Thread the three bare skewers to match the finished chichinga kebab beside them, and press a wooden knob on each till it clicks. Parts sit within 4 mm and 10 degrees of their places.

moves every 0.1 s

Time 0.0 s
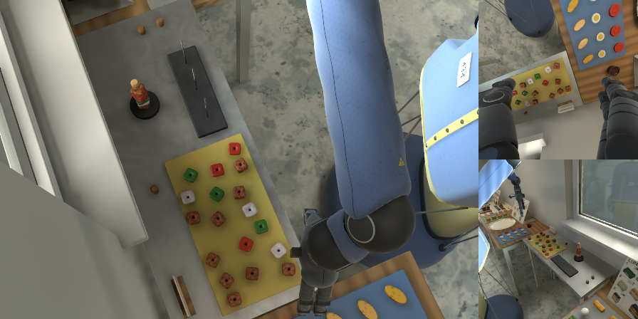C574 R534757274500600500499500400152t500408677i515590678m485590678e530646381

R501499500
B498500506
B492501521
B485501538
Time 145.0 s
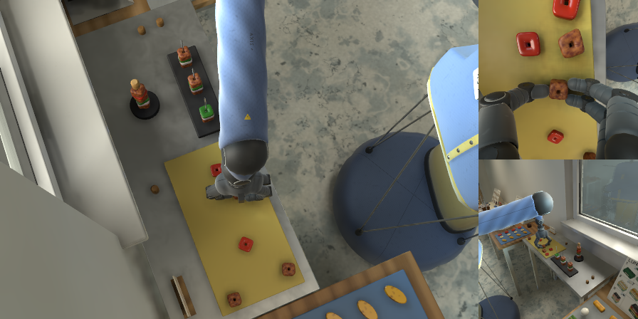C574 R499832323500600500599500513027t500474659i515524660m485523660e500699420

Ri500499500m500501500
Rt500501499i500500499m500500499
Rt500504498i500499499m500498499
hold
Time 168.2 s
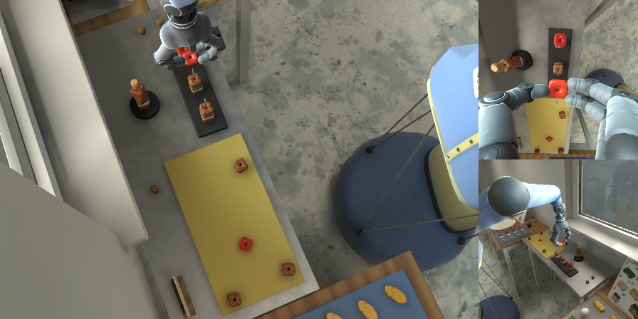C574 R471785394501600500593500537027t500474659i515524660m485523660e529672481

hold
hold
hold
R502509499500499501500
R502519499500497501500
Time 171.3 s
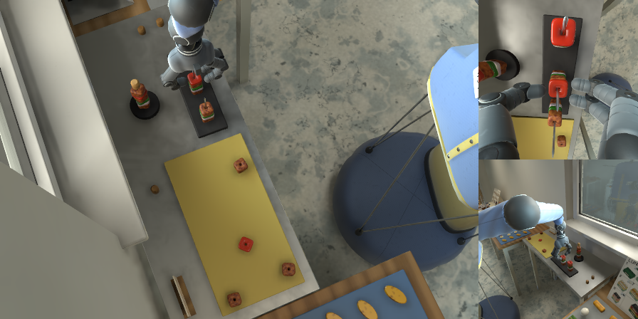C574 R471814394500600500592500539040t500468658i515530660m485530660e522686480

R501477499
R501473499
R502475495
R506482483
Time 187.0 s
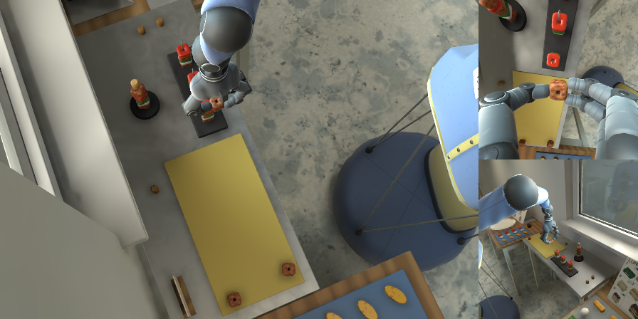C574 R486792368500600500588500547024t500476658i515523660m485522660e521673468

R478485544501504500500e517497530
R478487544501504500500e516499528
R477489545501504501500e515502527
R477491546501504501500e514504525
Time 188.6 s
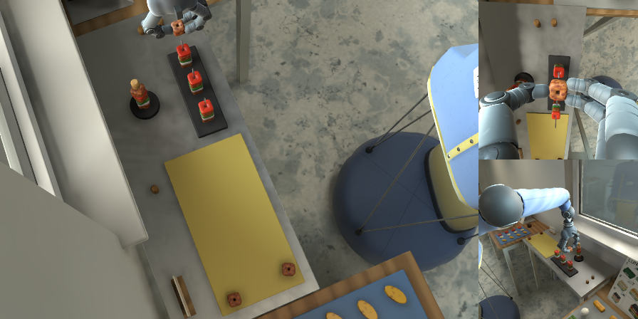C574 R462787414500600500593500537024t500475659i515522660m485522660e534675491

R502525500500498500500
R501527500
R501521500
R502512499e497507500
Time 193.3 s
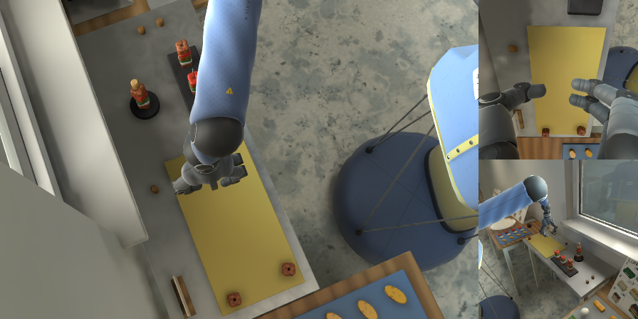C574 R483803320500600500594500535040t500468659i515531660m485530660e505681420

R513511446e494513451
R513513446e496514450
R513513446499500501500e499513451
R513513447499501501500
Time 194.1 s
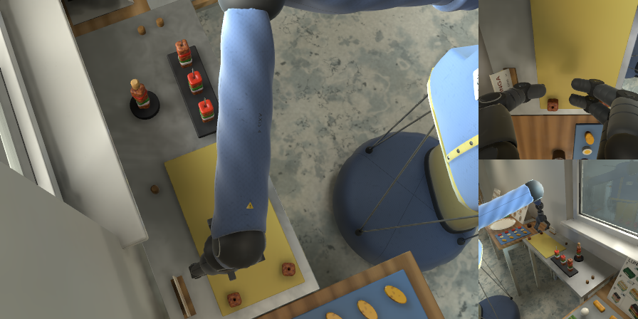C574 R493815278500600501594500533040t500468659i515531660m485530660e506693376

R512517451
R510515461
R507512473
R503506486
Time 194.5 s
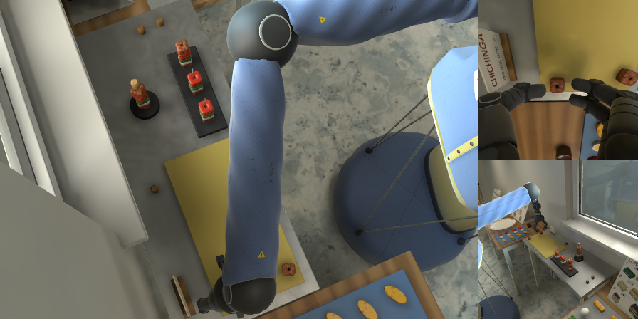C574 R497822258500600501595500532040t500468659i515531660m485530660e511699359

hold
hold
R501498501500500500500
hold
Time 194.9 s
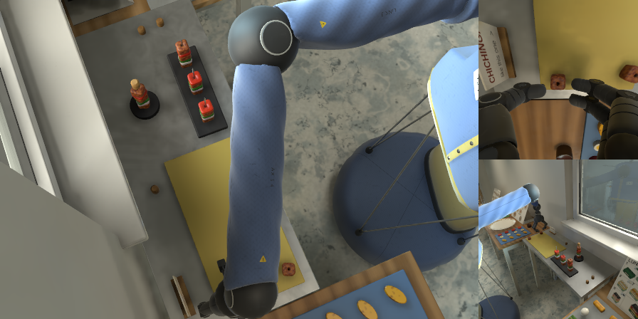C574 R497823257500600500595500532040t500468659i515531660m485530660e511699358

R501499500
hold
hold
R501499501
R501499502
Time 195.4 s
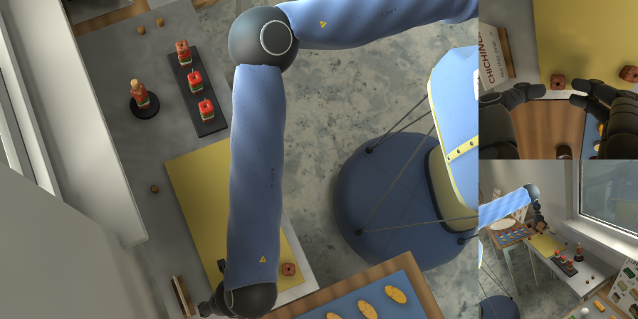C574 R497823257500600500595500532040t500468659i515531660m485530660e511699358

hold
hold
hold
R500508499
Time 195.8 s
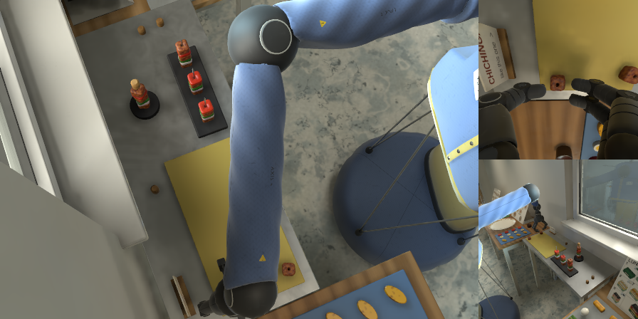C574 R497823257500600500595500532040t500468659i515531660m485530660e511699358

R499517498
R499521498
R500516499
R502509500
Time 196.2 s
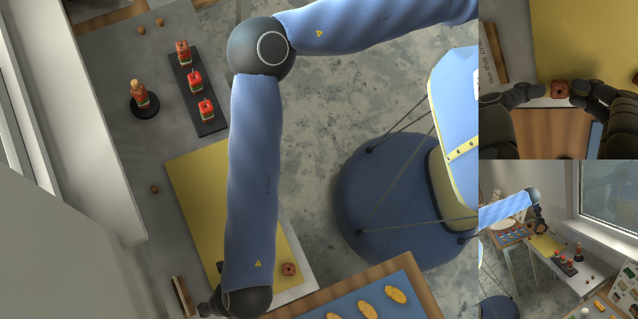C574 R497831257500600500595500532040t500468659i515531660m485530660e510705357

hold
R501499500
hold
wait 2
Rt500508499i500495500m500495499
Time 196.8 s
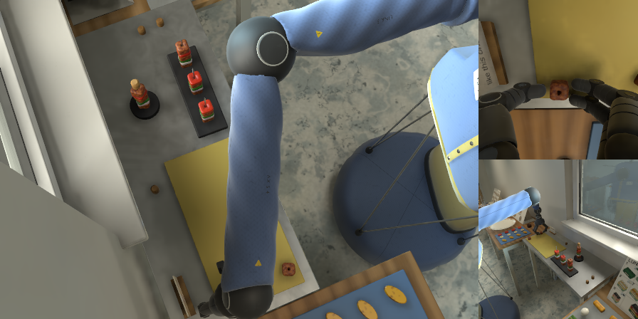C574 R497832257500600500595500532040t500468659i515531660m485530660e510705357

hold
Rt500507500i500495500m500495500
Rt500502500i500495500m500495500
Rt500496500i500495500m500495500
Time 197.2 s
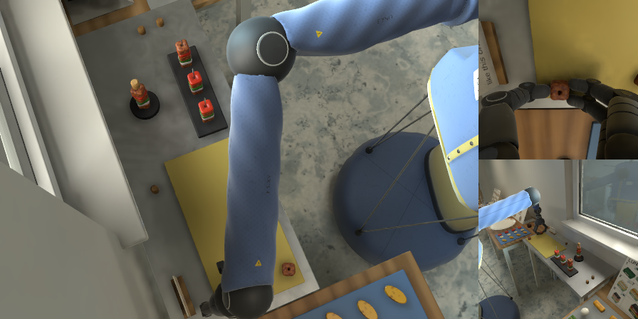C574 R497832257500600500595500532027t500476659i515526660m485525660e510705357

Rt500497500i500499500m500500499
Rt500500499i500500499m500500499
Rt500504498i500500499m500499499
Rt500506498i500496498m500496499
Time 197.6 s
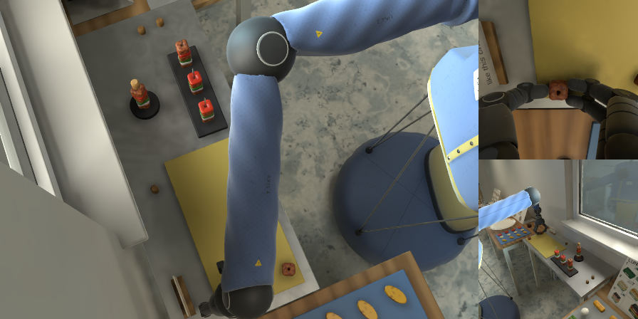C574 R497832257500600500595500532028t500474658i515524660m485524659e510705357

hold
R501495500m500496499
R501490500i500496499
R501483501
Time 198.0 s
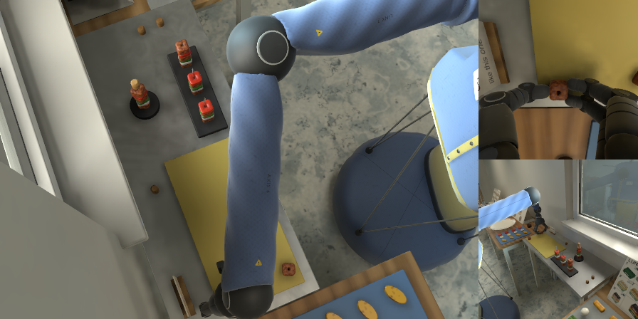C574 R497831257500600500595500532025t500475658i515523659m485522659e510704357

R501477502m500496499
R499472511t500504499i500496499
R496468524
R493467536e493476536
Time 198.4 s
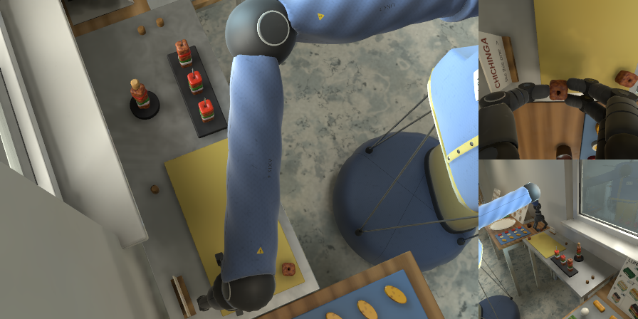C574 R496819262499600500595501532024t500475658i515523660m485522659e509697364

R493471543e493477542
R492474547e493480545
R492476549501499499500e494483547
R492478550e495485547
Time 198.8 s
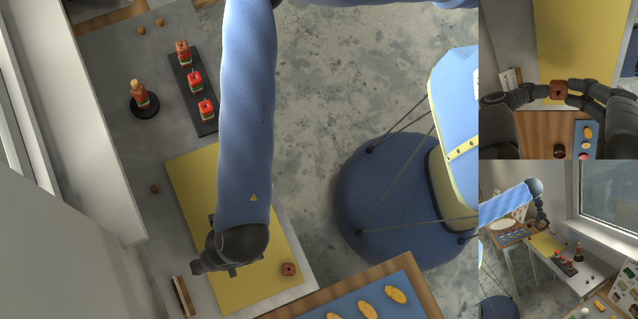C574 R493809279499600500595501532024t500475658i515523660m485522660e506687383

R491480551501499499500e497486548
R491481551e499486547
R491483551501499500500
R491483551501499500500
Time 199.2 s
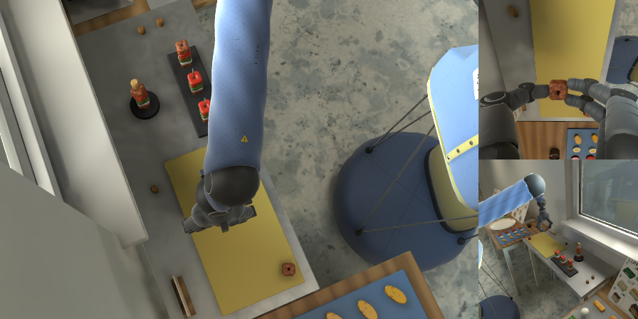C574 R488800304499600500594501534024t500475658i515523660m485522660e506680405

R491485551
R491485551501499499500e505492547
R491486552e508490547
R491487552e509492547
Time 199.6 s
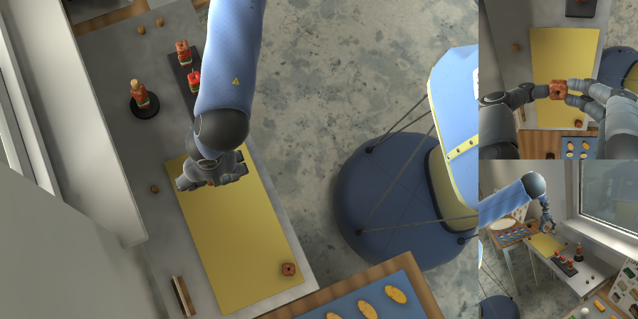C574 R484794326500600500594500535024t500475658i515523660m485522660e508676427

R491487552501499500500e510494546
R491488552e512494545
R491488552
R492489552501499500500
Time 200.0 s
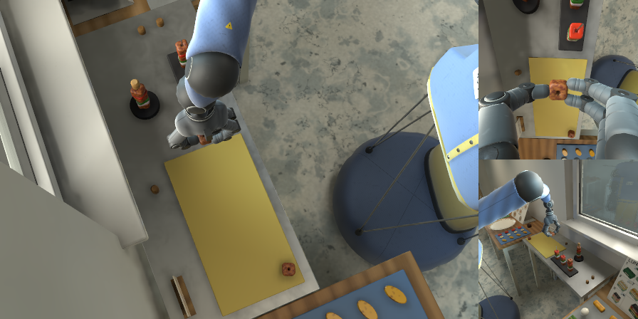C574 R479790349499600500593501536024t500475658i515523660m485522660e513673447

R491490552
R491490552e517498542
R492491552501499499500e518498540
R491492552e518501539
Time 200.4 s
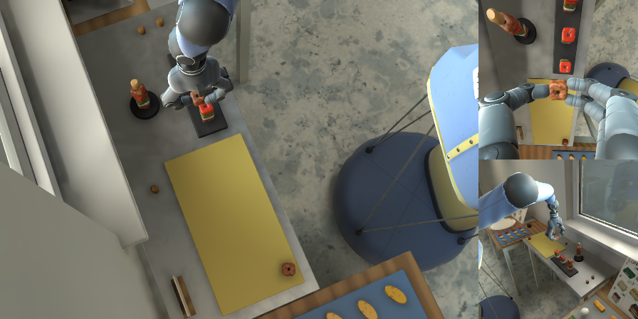C574 R475786372500600499593500538024t500475658i515523660m485522660e521672466

R491494552e517504537
R492496545e515504531
R495497533e512503523
R497497520
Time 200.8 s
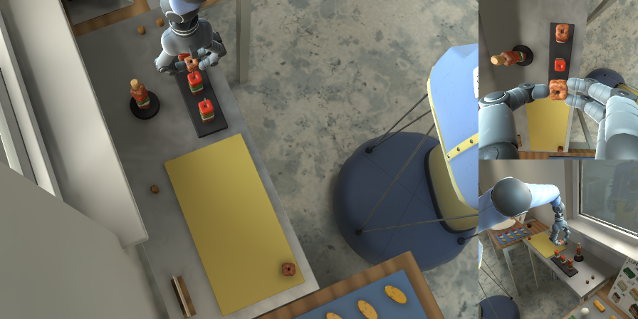C574 R471785391500600499593500538024t500475658i515523660m485522660e528673480

R499498511
R500498506
hold
hold
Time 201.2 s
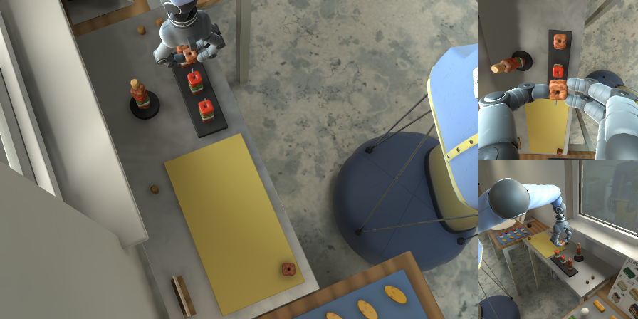C574 R471784395500600500593500538024t500475658i515523660m485522660e529673482

R501499499
hold
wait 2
R501498497
hold
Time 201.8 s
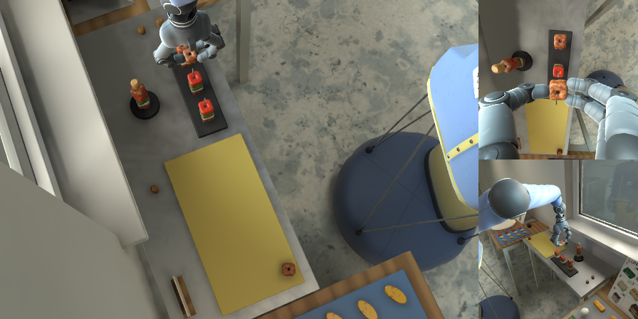C574 R470784394500600500593500538024t500475658i515523660m485522660e529673481

hold
hold
R501507500
R501516500
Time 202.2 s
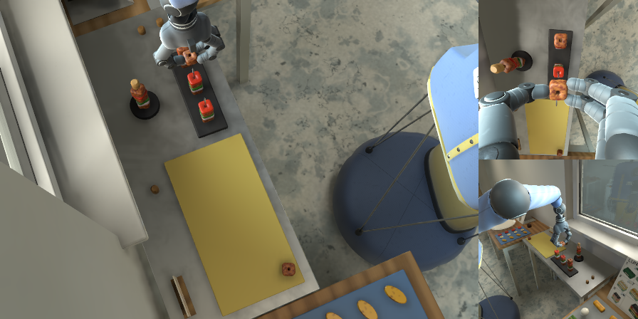C574 R470786394500600500593500538024t500475658i515523660m485522660e528674481

R501525500
R501527500
R502521500e495512502
R502513499e498507502
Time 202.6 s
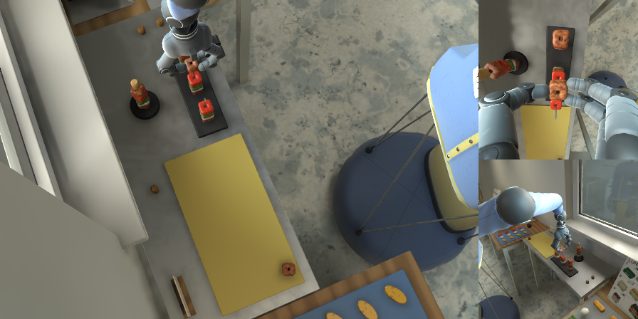C574 R470797395501600500593499538024t500475658i515523660m485522660e526679481

R502508498e498506501
R502509499500500501500e497508501
R501516499e496511502
R501524499e493517500
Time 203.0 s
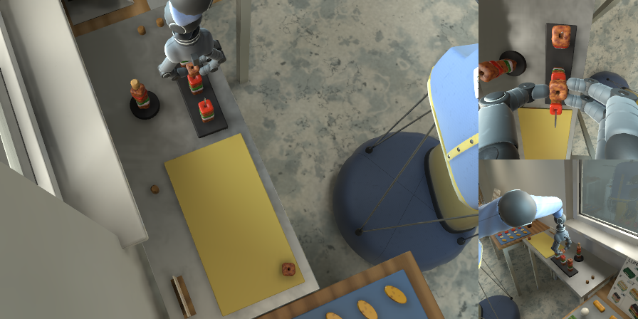C574 R471804394500600500593500538024t500475658i515523660m485522660e524682481

R501523500e494515500
R501516499e496510500
R501507499
hold
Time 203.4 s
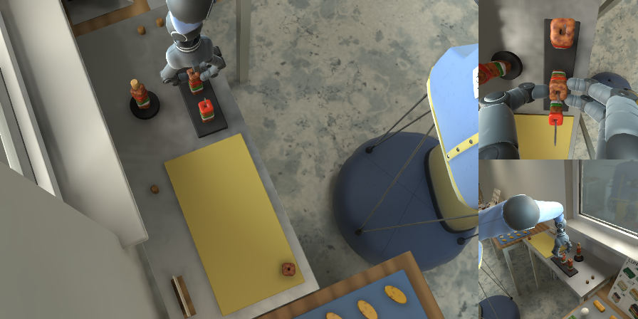C574 R470810395500600500593500538024t500475658i515523660m485522660e522686481

hold
hold
Rt500503499i500497500
Rt500501500i500499500m500499500
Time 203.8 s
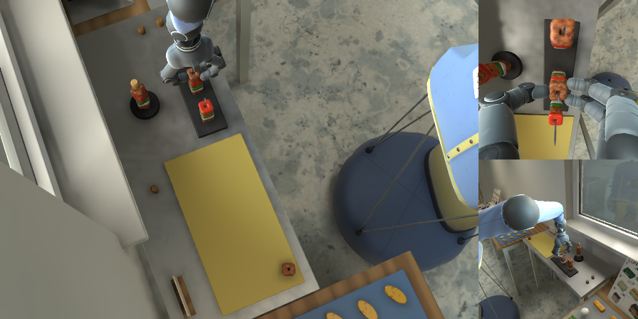C574 R470810395500600500593500538025t500475658i515523660m485522660e523686481

Rt500499500i500501500m500501500
Rt500498500i500502500m500502500
Rt500497500i500503500m500504500
Rt500496500i500504499m500504499
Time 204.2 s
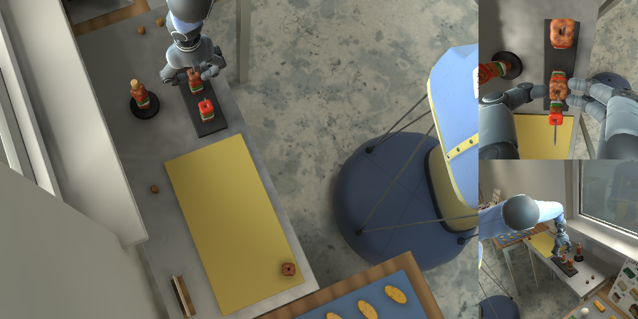C574 R470810395500600500593500538030t500473659i515525660m485525660e523686481

Rt500495500i500506500m500506500
Ri500505500
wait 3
Rm500501500
R501497499
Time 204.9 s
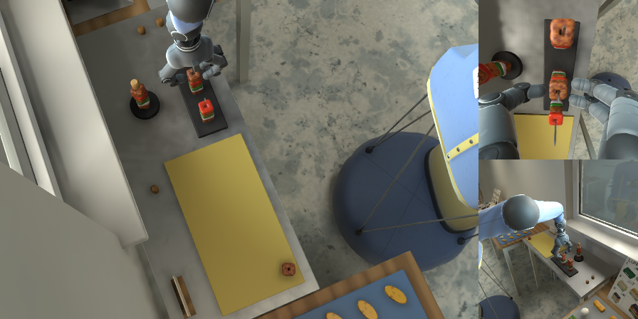C574 R470810395500600500593500538040t500468659i515530660m485530660e523686481

R501489499
R502481498
R504480495
R507484488
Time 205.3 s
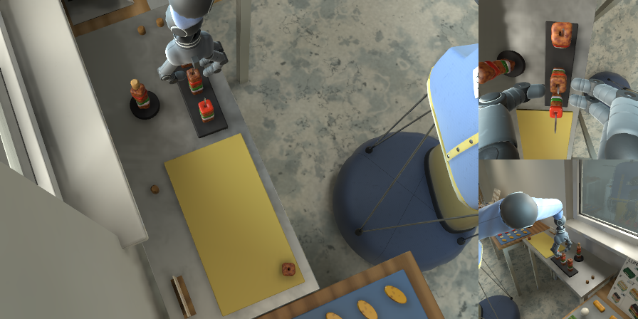C574 R471804394499600500593501538040t500468659i515531660m485530660e524683481

R513490474500501500500
R519494461500502500500e488496477
R524498454500503499500e485497470
R525500450500503499500e484499468
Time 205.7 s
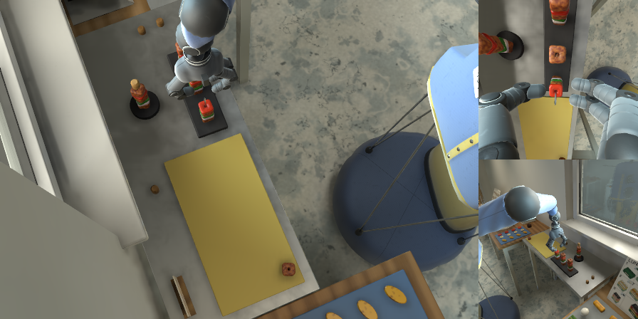C574 R478802379500600500594500535040t500468659i515531660m485530660e520680472

R525502450500504500500e484501468
R525503451499504500500e484502466
R526504450499504500500e484504464
R526505450499505500500e484507461
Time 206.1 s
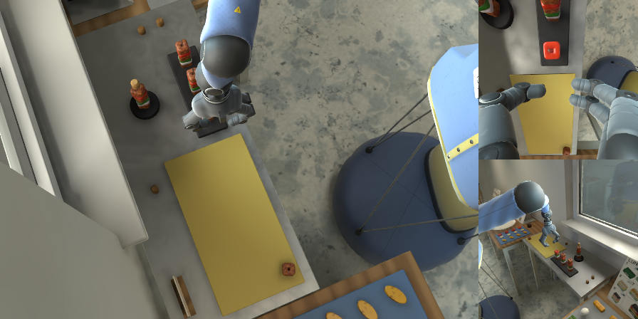C574 R487803361500600500595500530040t500468659i515531660m485530660e513680456

R526505450500505500500e485506460
R525505451500504500500e486506459
R525506451499504500500e488506458
R525507452499505500500
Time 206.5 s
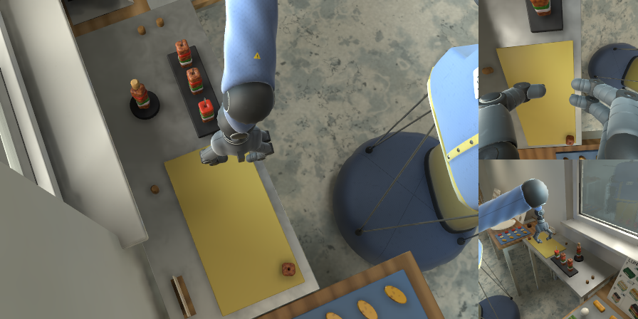C574 R499806338499600501597500523040t500468659i515531660m485530660e507681437

R525507451499505500500
R525507451499504500500
R525509451500504500500e493510453
R525509452500504500500e495509452
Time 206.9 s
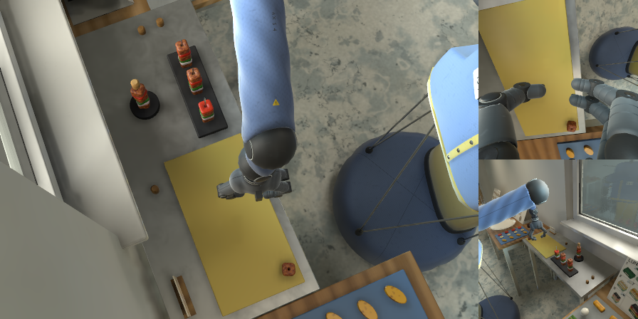C574 R509810317499600501599501516040t500468659i515531660m485530660e504685416

R526510451499504500500e496512453
R525510451499505500500e498513453
R525511452499505500500
R525512452499504500500
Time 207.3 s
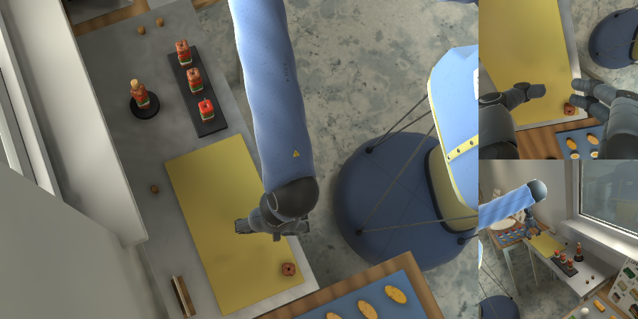C574 R520815296500600500600500509040t500468659i515531660m485530660e503690394

R524514454500503500500
R523514456500503500500e505515455
R519514465e505513464
R513511476
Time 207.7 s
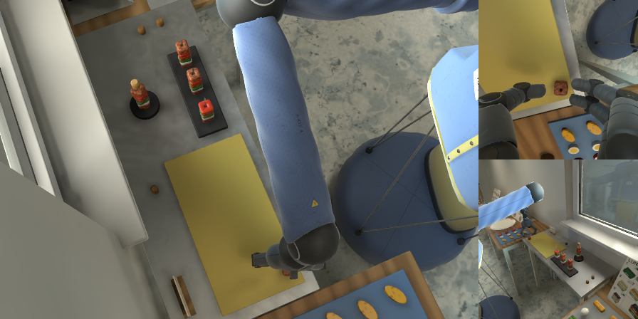C574 R529822278500600501600500505040t500468659i515531660m485530660e506696375

R507506489
hold
R500499500
hold
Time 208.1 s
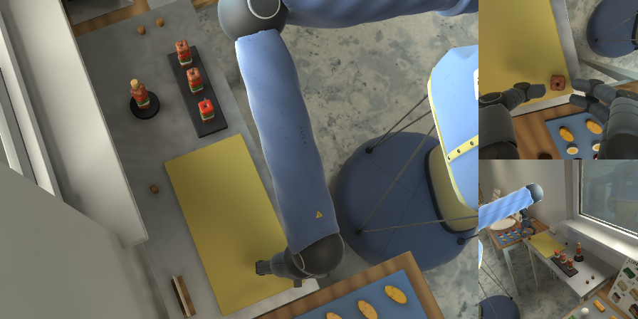C574 R530823276500600501600500505040t500468659i515531660m485530660e506697372

hold
hold
R501499500
hold
hold
R501499500
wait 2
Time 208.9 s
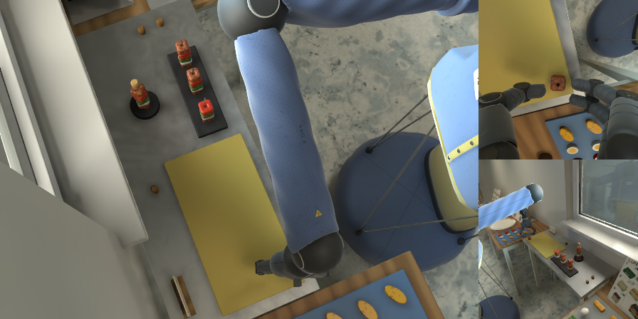C574 R530823276500600500600500505040t500468659i515531660m485530660e506697372

R501509499500502500500
R500518499500503500500
R500520499500502500500
R501516499
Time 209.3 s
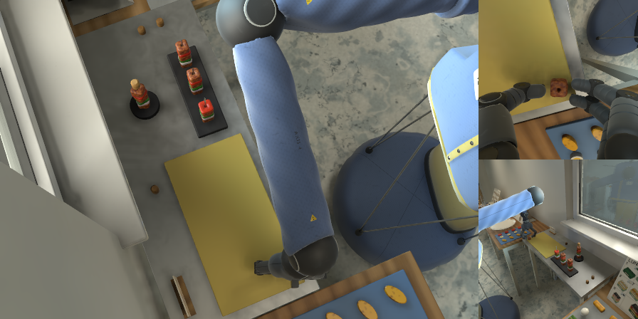C574 R530829275500600500600500502040t500468659i515531660m485530660e505702371

R502509500
hold
hold
hold
Rt500505500i500496500m500496500
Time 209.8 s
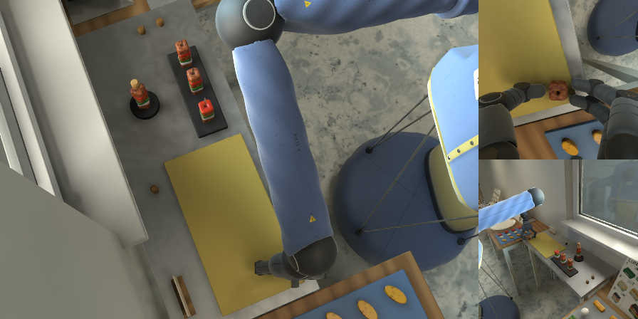C574 R530832276500600500600500502040t500468659i515531660m485530660e505704371

Rt500506500i500495500m500495500
Ri500495500
Rt500503500i500495500m500495500
Rt500502500i500495500m500495500
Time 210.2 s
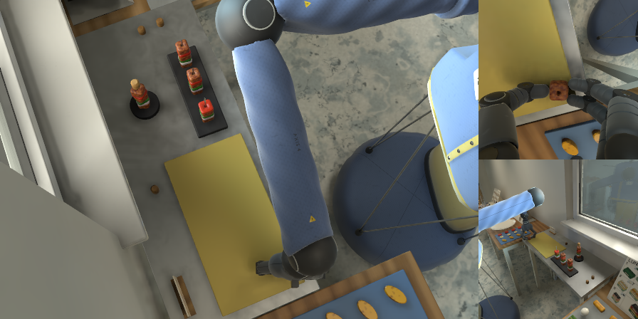C574 R530832276500600500600500502029t500474659i515525660m485525660e505704371

Rt500502500i500495500
Rt500498500i500499500m500500501
Rt500500499i500499499m500500499
Rt500502498i500498499m500498499
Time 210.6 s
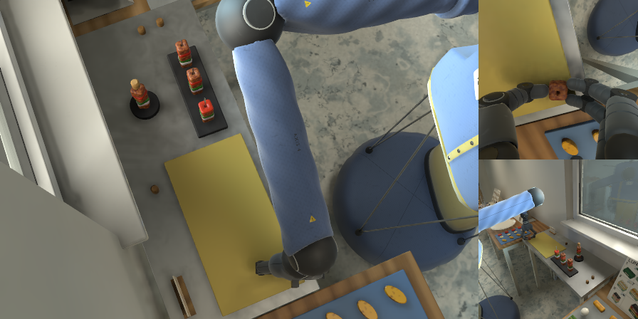C574 R530832276500600500600500502027t500473659i515523660m485523660e505704371

Rt500504497i500497498m500497498
Rt500504498
Rt500505499i500496499m500496499
R501498499
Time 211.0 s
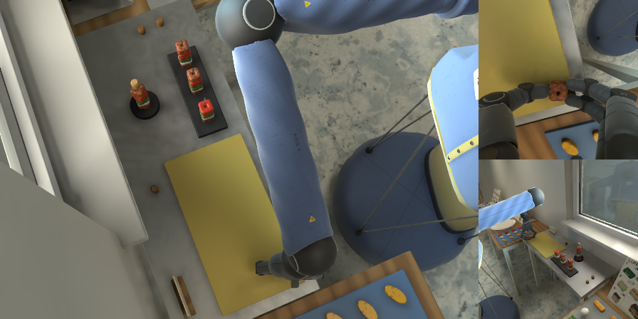C574 R530832276500600500600500502025t500475658i515522660m485522659e505704371

R501493499i500496499
R501487500m500496499
R500480501
R499475504
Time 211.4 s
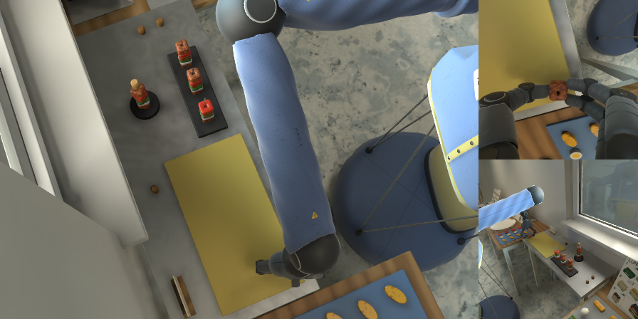C574 R530826276500600500600500502024t500475658i515522660m485522660e505701372

R494469513e500478519
R488466524500498500500e499475530
R483466533500497500500e498475539
R481469539501496500500
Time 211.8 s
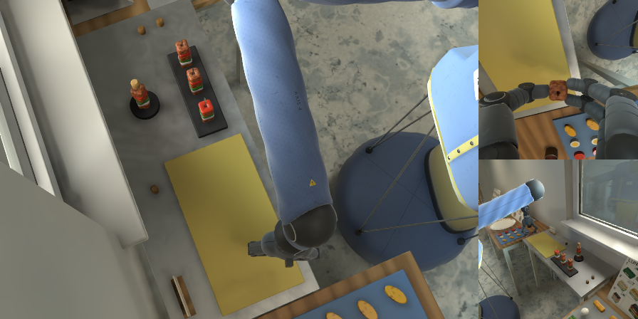C574 R525814285500600499600500504024t500475658i515522660m485522660e505690384

R479472541501495500500
R479475542501494500500
R478477543501494500500
R478479544501494500500e503486548
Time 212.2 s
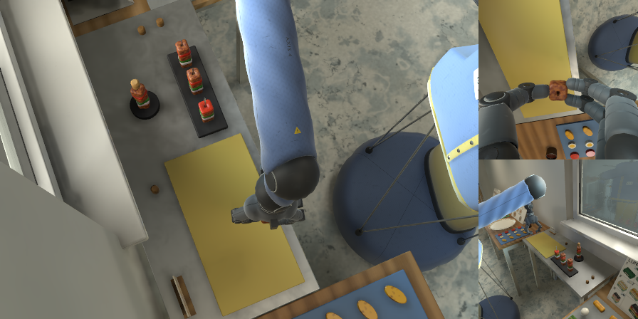C574 R516803303499600500599501513024t500475658i515522660m485522660e505682404

R478480544501495499500e505485548
R478481545501495499500e507487547
R477482545501494500500e509486546
R477484545501494500500e516474540
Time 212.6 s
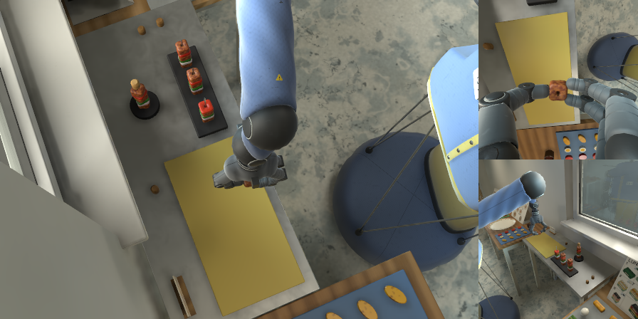C574 R505795323500600500598500521024t500475658i515522660m485522660e508676425

R477485545501495500500e517474538
R478485545501495500500e515484541
R477486545500495500500e513493542
R476487547501494500500
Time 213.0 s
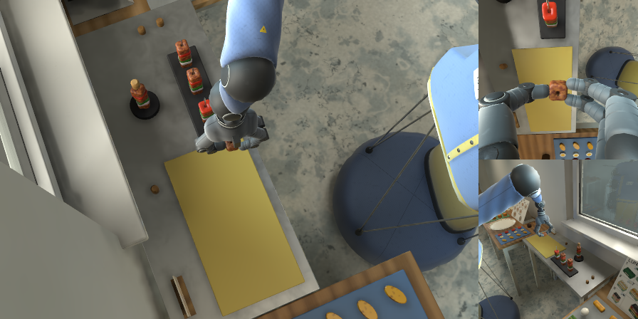C574 R495789343500600499596500529024t500475658i515522660m485522660e515667443

R476488547501494501500
R477490546501495501500
R478491545501496500500e513500534
R479493542501497500500e513499530
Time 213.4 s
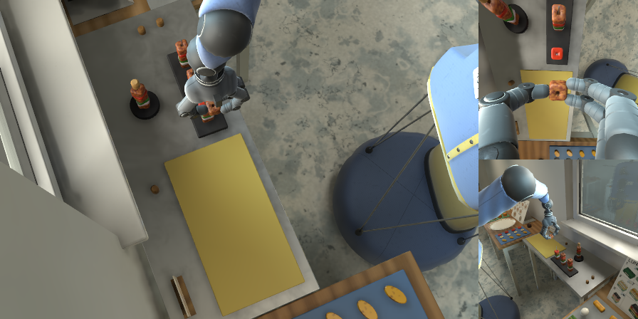C574 R485785363500600500593500536024t500475658i515522660m485522660e521666460

R484495533501498501500
R489497523
R494497513
R497498507
